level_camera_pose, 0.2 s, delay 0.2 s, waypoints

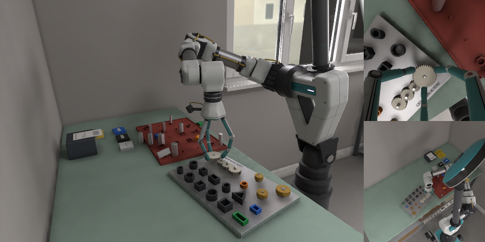R 92 420 782, 0 100 0, 73 0 68, 47, tips 0 -29 199, 26 15 199, -27 15 199. Base. Camera 1301, -2 34 94, 100 5 0
R523605445500600500573500568047t500500500i500500500m500500500 B500500500

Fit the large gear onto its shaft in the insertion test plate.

R523607445500600500573500568032t500508499i490494497m511495497 B500499500
